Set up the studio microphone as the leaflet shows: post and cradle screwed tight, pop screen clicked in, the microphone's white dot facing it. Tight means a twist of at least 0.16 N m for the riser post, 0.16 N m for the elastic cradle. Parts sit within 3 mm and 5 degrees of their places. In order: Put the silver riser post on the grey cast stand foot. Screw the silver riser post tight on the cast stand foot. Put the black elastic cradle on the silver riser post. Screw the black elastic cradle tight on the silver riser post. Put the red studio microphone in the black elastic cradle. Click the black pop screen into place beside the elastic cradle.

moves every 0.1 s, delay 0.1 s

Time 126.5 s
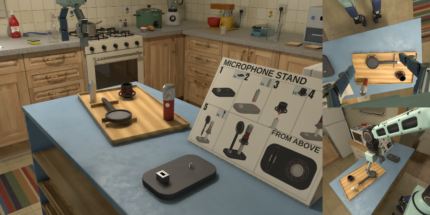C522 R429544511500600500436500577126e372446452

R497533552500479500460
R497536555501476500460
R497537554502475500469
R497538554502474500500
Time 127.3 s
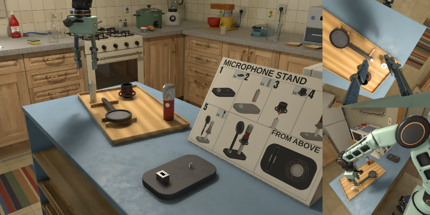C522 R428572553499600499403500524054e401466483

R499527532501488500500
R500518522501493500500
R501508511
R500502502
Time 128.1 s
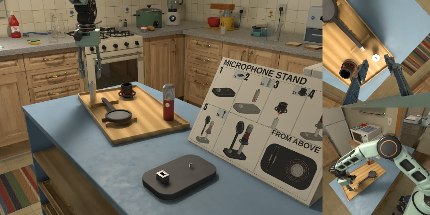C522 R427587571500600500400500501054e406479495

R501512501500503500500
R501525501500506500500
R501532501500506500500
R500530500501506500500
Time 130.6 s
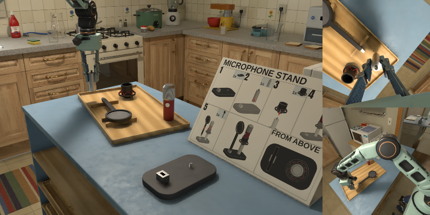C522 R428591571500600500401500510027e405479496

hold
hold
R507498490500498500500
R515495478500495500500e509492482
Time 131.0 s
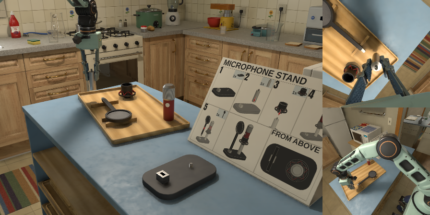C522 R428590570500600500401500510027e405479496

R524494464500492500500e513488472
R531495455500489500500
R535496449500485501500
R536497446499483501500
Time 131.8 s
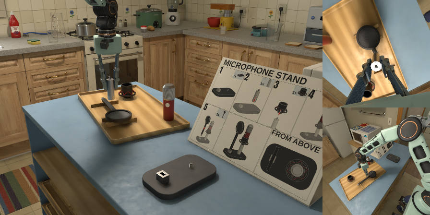C522 R456587530500600500405500469027e416470469

R538501445499479499500
R537501446499479500500
R538501445499478500500
R537501445500478499500
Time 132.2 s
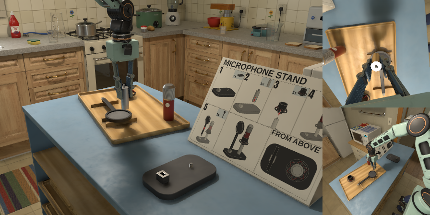C522 R472588506499600500420500440027e421470453

R538501445500478499500
R537502446500478499500e512514464
R537502446500479499500
R537503445499480499500
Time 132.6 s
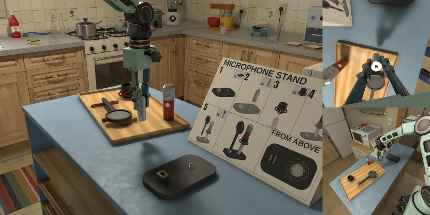C522 R488589482500600500444500417027e426475438

R537503446499480500500
R538504446499481499500
R538504445500482499500
R536505446500484499500
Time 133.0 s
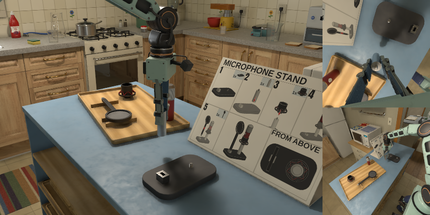C522 R504590458499600500470500405027e431484425

R535506448499486499500
R532507453499489499500
R524506465499493499500
R516505476499496499500
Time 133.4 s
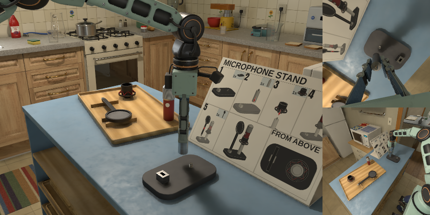C522 R519593436499600500489500401027e436497418

R508503489
hold
hold
hold
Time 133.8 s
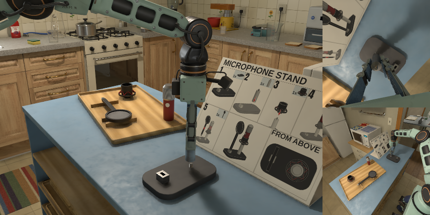C522 R522594432500600500491500400027e438501417

R502503502
R503506503
R502507503
R501505501
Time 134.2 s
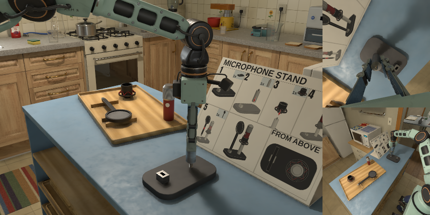C522 R522596433500600499491499400027e439503417

R500504500
R500504500
R500504500
R500503500
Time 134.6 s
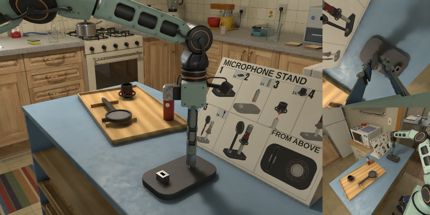C522 R522598433500600499491499400027e439504417

R500502501501500500500
hold
hold
R500501501
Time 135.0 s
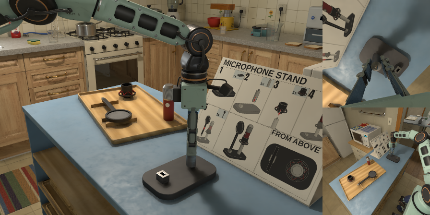C522 R523599433500600500491500400027e439504417

R500502500
R501502500
hold
hold
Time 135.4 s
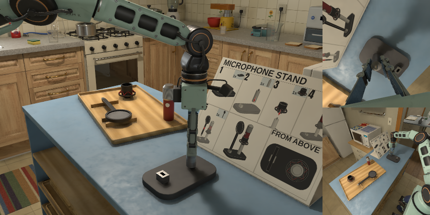C522 R523599433500600500491500400027e440505417

R500501501500525500500
R500502501501550500500
R500502500501558500500e501496506
R500502500501560501500
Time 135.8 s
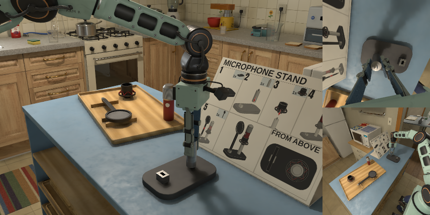C522 R523599433500600500447500415027e440503419

R500502500501560501500
R500502500500560500500
R499502500500559500500
R499502500500560501500
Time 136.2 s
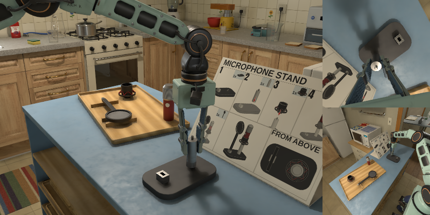C522 R523599433500600500401500489027e440501423

R499502500500560501500e501498509
R499502500500560501500
R499503500501561501500
R499503500501560501500
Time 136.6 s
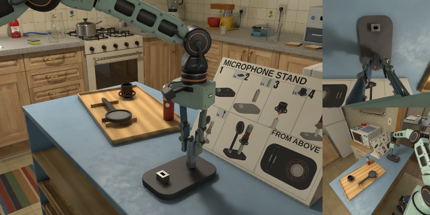C522 R523599433501600500422501562027e440499427

R499503499500560501500
R499503499500561501500
R499503499500560501500
R499503499501560501500
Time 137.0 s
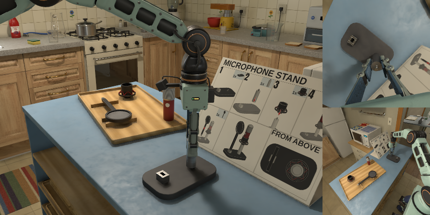C522 R523599433501600500511500599027e440498433

R498503499501560501500
R498503499500561501500
R498503499500561501500e501501509
R498503499500560501500
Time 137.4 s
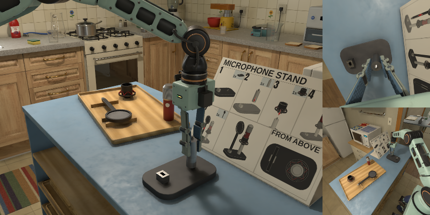C522 R523599433501600500585500553027e441498438

R498503499500560501500
R498503498500561501500
R498503498500559501500
R498503498500560501500
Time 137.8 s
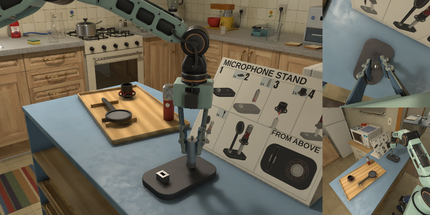C522 R523599433501600501598500478027e441499443

R498503498499560501500
R498503498499560501500
R498504498500560501500
R498504498500557501500
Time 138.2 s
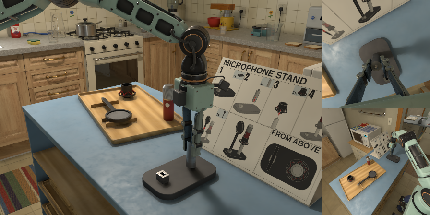C522 R523599434501600500534500406027e441500448

R498503497500536501500
R498503497499513501500
hold
hold
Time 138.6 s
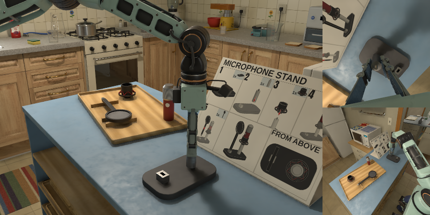C522 R523599434501600500491500400027e442501452

R498504497500500501515
R498504497500500501511
hold
R500500499
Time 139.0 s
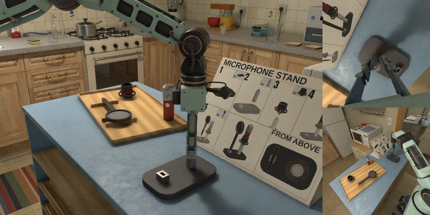C522 R523600433501600501491501400033e442501451

R500499500499496500500
R500500500499475500500
R500500500500452500500
R500499500500443500500
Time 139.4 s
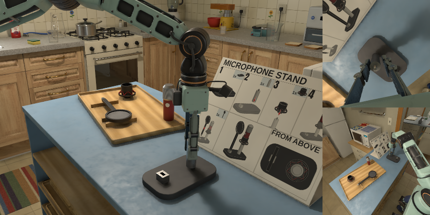C522 R523600433500600500516500401038e442501451

R500499500500440500500
R500500500500440500500
R501500500500441500500e500498484
R501500501500440500500
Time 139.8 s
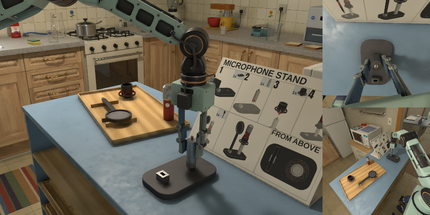C522 R523600433500600500587500451038e441499446

R500499501500440500500
R500499501500440500500
R500500500500440500500
R500500499500440500500
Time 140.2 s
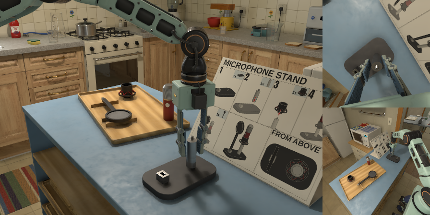C522 R523600433500600500592500538038e441498440

R500500500500441500500
R500500501500441500500
R500500501500440500500
R500500500500441500500
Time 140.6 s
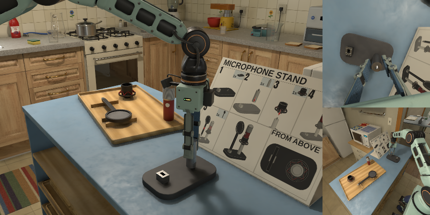C522 R523600433500600500527500596038e441498435

R500500500500441500500
R500500500500440500500
R500500501500441500500
R500499500500441500500
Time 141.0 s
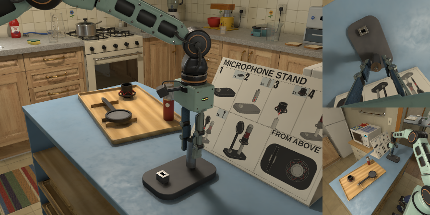C522 R523600433500600500443500582038e440499430

R501499500500440499500
R501500500500441499500e499504486
R500500500499441500500
R500500500499440500500
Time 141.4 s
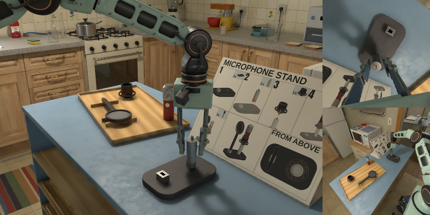C522 R523600433500600500400500507038e440501425

R500500501500440499500
R500500500500440499500
R500500500500440500500
R500500501500441500500
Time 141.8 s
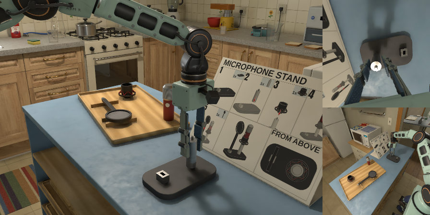C522 R523600433500600500433500426038e440502420

R500500500500445499462
R500499500500465500500
R500500500500488500500
hold
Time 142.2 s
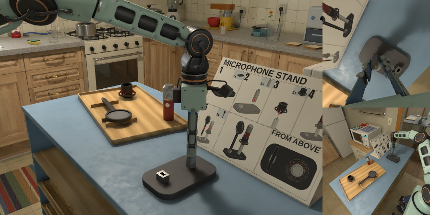C522 R523600433500600500491500400027e440505417

R501500501500504500500
R501500501500525500500e500500501
R500500501500548500500
R500501501500559500500
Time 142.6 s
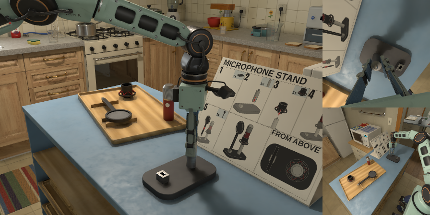C522 R523600433500600500467500406027e440505417

R500501501500560500500
R500501500501560500500
R500501500501560500500
R500501500500559501500
